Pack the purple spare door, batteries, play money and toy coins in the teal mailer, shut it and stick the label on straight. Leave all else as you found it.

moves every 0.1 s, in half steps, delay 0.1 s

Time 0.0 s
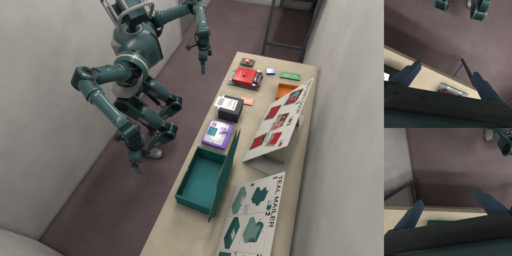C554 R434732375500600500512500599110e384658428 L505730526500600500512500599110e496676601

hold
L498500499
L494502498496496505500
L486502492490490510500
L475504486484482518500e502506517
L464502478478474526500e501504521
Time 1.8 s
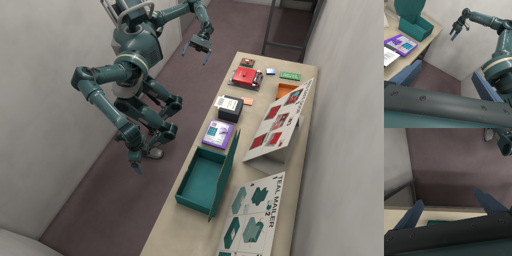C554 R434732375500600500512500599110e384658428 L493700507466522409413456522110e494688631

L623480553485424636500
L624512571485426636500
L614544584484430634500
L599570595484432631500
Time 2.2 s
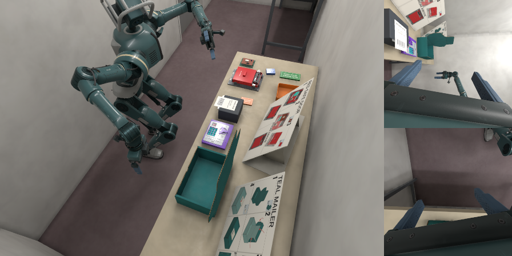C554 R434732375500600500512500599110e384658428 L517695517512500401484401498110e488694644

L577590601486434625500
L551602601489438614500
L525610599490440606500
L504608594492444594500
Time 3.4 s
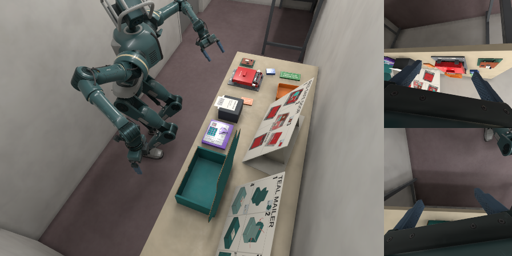C554 R434732375500600500512500599110e384658428 L526743564550566444576498565110e469702665

L502502501500500500500
hold
hold
R502500501
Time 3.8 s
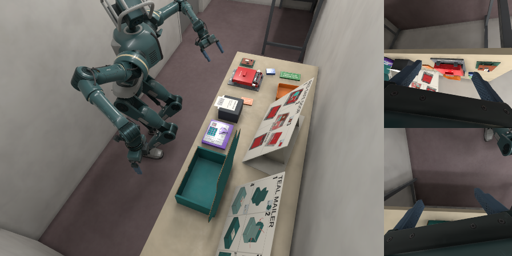C554 R434732375500600500512500599110e384658428 L526743565549567445575499566110e469702665

R510504503501498496500
R527512511505492486500
R548518519508488476500e492518491
R571522526509484464500e491524488
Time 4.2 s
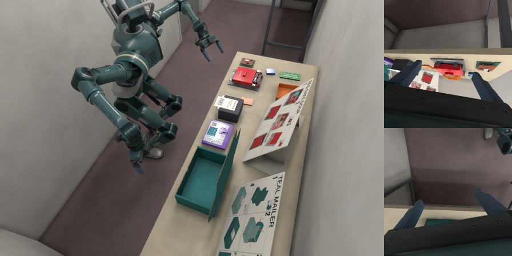C554 R436733376505600501509498600110e384660428 L526743565549567445575499566110e469702665

R593520536509480454500e488532486
R615514544511476443500e486542482
R633500553510476434500e489550479
R647484558510478427500e493558477
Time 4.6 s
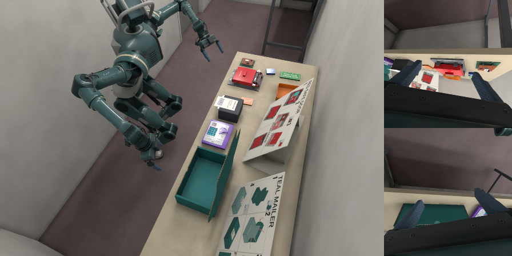C554 R454737383534593511494491599110e382666425 L526743565549567445575499566110e469702665

R656462563508482420500e499564474
R660438564506486416500e505568474
R656416563503494417500e512568474
R649398562504502418500e522568474
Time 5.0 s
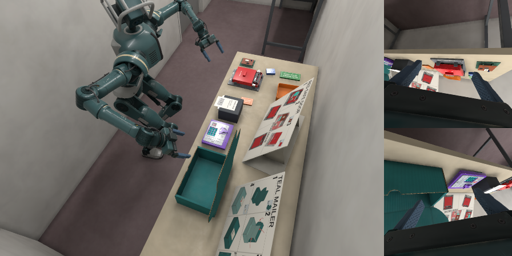C554 R485730395575562523476494597110e382678420 L526743565549567445575499566110e469702665

R634388559506508426500e534566475
R619386555507514435500e543562477
R608388557507518445500e551558479
R594400561507520460500e562546482
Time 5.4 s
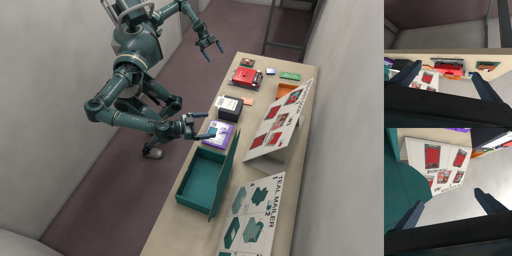C554 R514709407597515520479503598110e388692415 L526743565549567445575499566110e469702665

R581414572505516476500
R570428586502512491500
R558442599498506503500
R544458614492498514500
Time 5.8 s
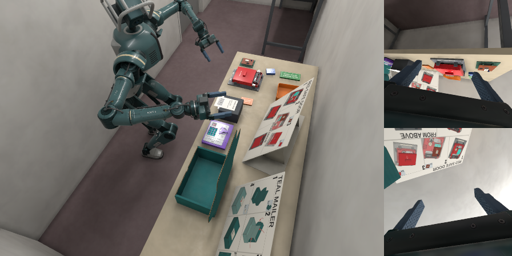C554 R531691422600495509491503600110e402699411 L526743565549567445575499566110e469702665

R527470626484490521500
R513484632478486526500
R495494632473480529500
R480504626468476529500
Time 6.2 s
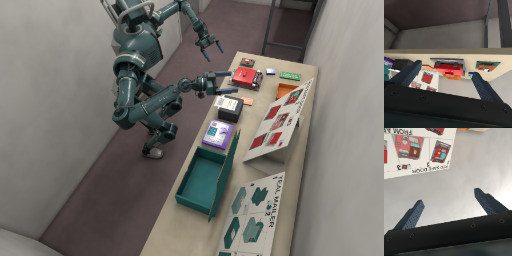C554 R538684447599510513486511598110e418700411 L526743565549567445575499566110e469702665

R467508616464474528500e533428510 Le502500501
R461512601463474525500e522418511
R453516592461474525500e520426513
R449520584461474525500e520444513
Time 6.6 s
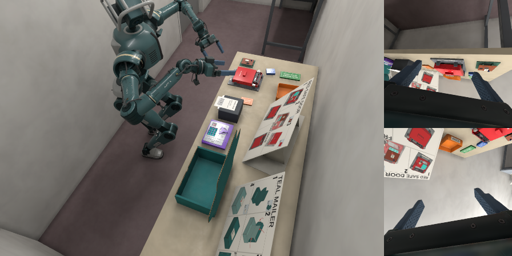C554 R533685470592531524467527590110e426692413 L526743565549567445575499566110e469702665

R458516559470478520500
R469510537480484513500
R477506523487490508500
R488504513492494504500
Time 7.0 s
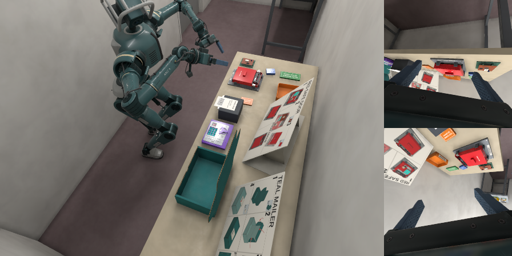C554 R524689484582550529449540576110e430684416 L526743565549567445575499566110e469703665

hold
hold
hold
hold
L492494501504496508460
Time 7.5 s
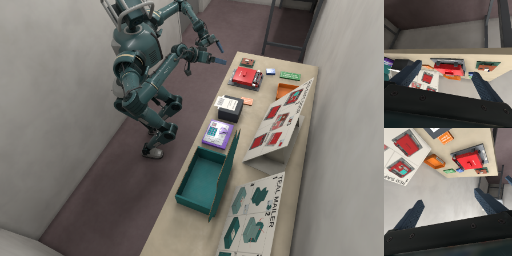C554 R522690485580553529446542573110e431683416 L526743565549567445575499566110e469703665

L483490502509492514460
L474482501513490522460
L469480501515486529500
L466478502517484530500
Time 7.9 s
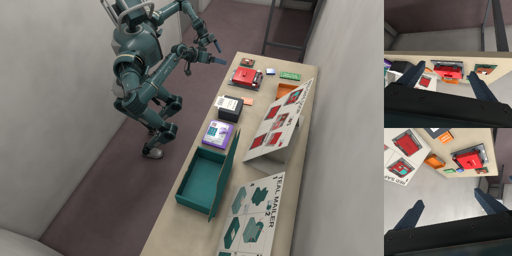C554 R522690485580553529446542573110e431683416 L522741565544576452571503570086e473699662

L465478503517484530500
L463476502519484532500
L463476502520484530500e531460463
L463476502521482529500
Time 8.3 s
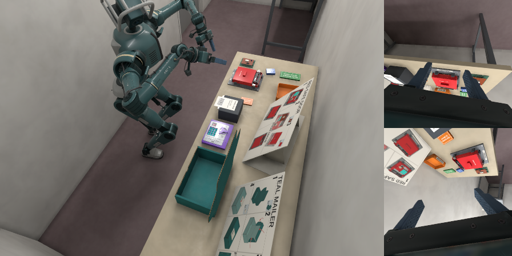C554 R522690485580553529446542573110e431683416 L516737566532588465562508578069e477694657

L464476505521482529500
L464476505521482529500
L465476503522482527500
L466476502522482524500
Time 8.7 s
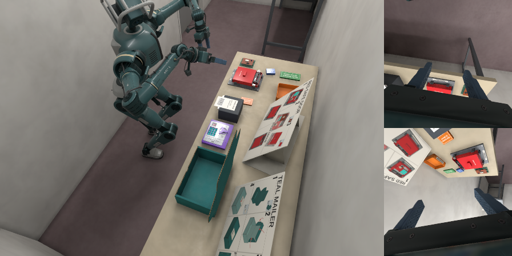C554 R522690485580553529446542573110e431683416 L507731567515598485548506587069e484685648

L468478503520484523500
L475482503515488516500
L483488502510492513500
L492494501
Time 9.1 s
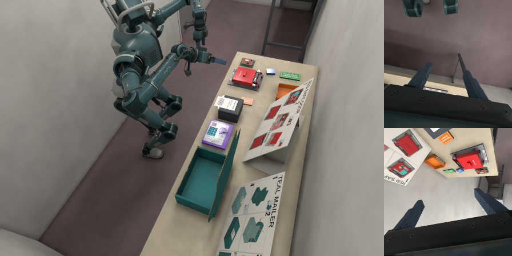C554 R522690485580553529446542573110e431683416 L501727568502600499538501592069e487681642

L497498500503498502500
hold
L500500500500500500500
hold
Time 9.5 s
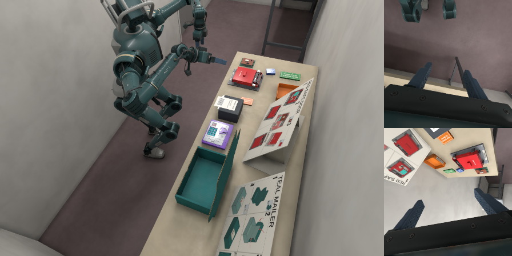C554 R522690485580553529446542573110e431683416 L501726568500600501537499593069e487681641

B502498498
B504494494
B508489490
B511485486
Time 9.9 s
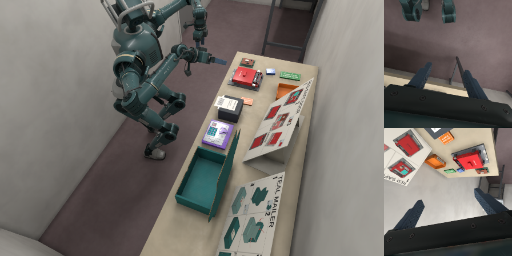C554 R522689484580553529446542573110e431683415 L501726567500600500538500593069e488681640

B514481482
B517477478
B520474475
B522470472
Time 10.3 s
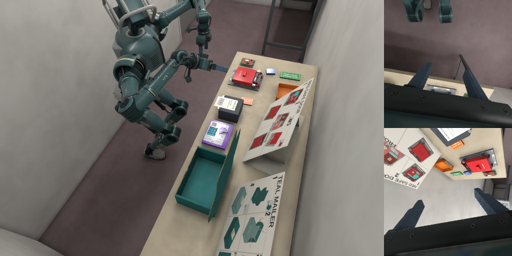C554 R524689467582552524451542576110e428683402 L508726551500600500543500590069e500681623

B524467469
B526465467
B527463465
B528461463
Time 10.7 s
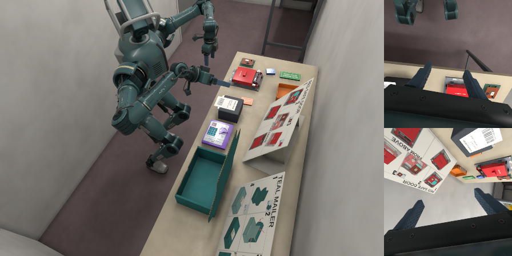C554 R525690445583552518457542580110e424683390 L515726530500600500550500587069e512681605

B529459461
B530459461
B530459461
B529460462
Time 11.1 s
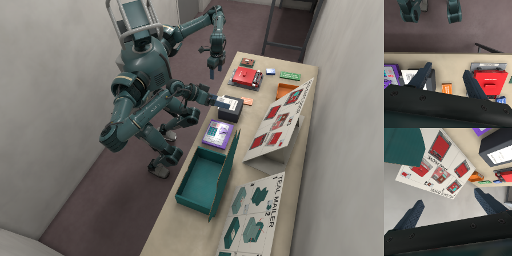C554 R522690414585553508466542584110e416683370 L522726500500600500559500581069e527681574

B528460462
B527461464
B526463466
B525466468
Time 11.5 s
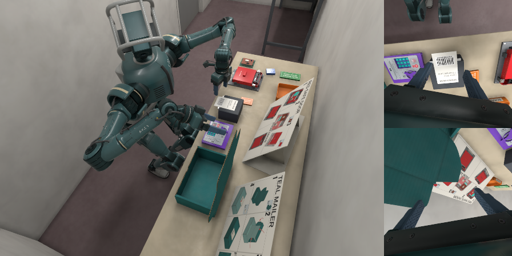C554 R516690380585553498476542588110e404683348 L526726465500600501569500573069e541681535

B523468469
B521472473
B519475476
B516479480
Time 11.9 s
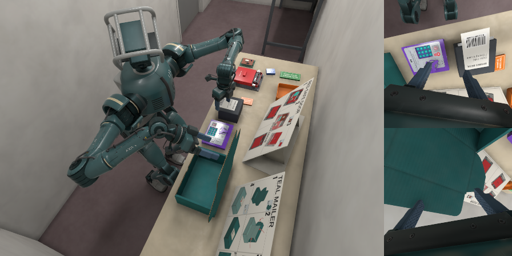C554 R510690360585553492483542589110e397683338 L526726444500600501574500567069e546681516

B513483483
B510487487
B507491492
B503496496
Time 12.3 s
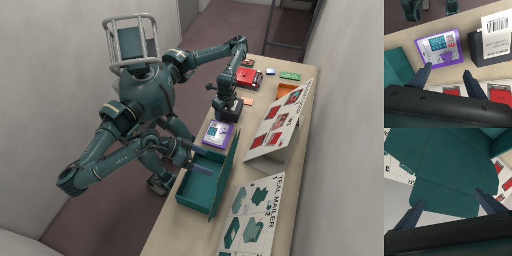C554 R504690346584553487488542590110e391683329 L526726429500600501577500563069e549681499

hold
hold
hold
hold
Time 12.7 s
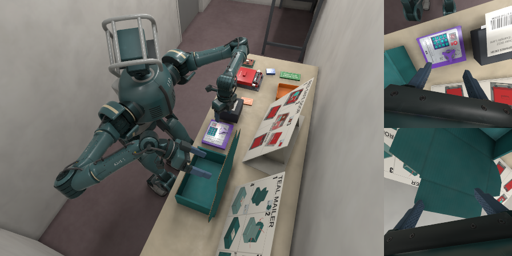C554 R504689345584552487488542590110e390683329 L525726428500600500578500563069e549681498

E504500
E522501
E551504
E586506
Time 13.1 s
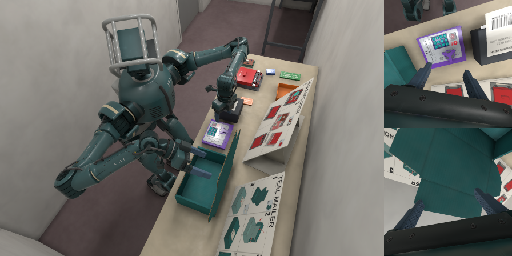C554 R504690345584553487488542590110e390683329 L525726428500600500578500563069e549681498

E617508
E636509
E640509
E628509
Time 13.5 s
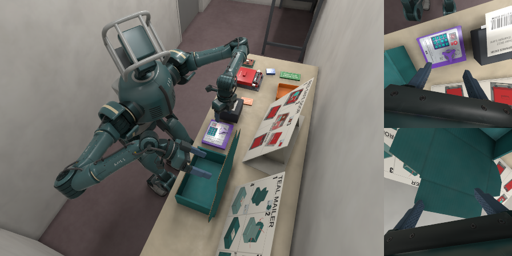C554 R504690345584553487488542590110e390683329 L525726428500600500578500563069e549681498

E602507
E566505
hold
hold
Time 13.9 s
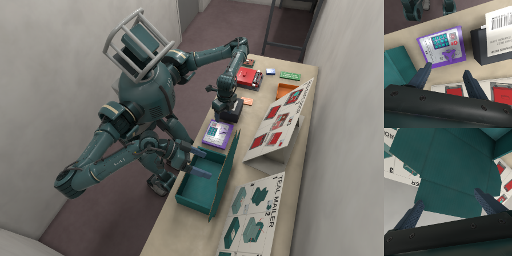C554 R504690345584553487488542590110e390683329 L525726428500600500578500563069e549681498

hold
hold
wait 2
R494510492502494504460 L503520501
R489522483505486509460 L503540501
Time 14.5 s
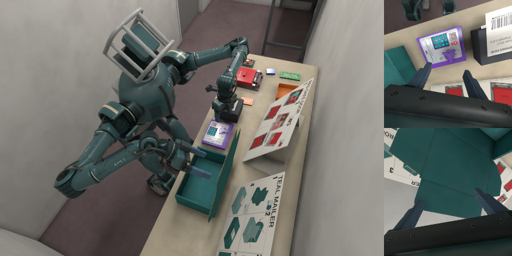C554 R504690345584553487488542590110e390683329 L525726428500600500578500563069e549681498

R481534472507478514460 L504546500
R475542465509474518460 L504538500
R471546461510470520460 L503522501
R473548460512470519460
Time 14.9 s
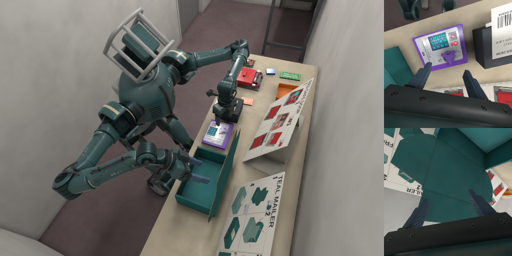C554 R500697339579561503470535589075e386688329 L526735428500600501578500563069e550685499

R471548461512470519464
R471548461509468518500 L500500500
R471546461509468518500
R471546461511468517500
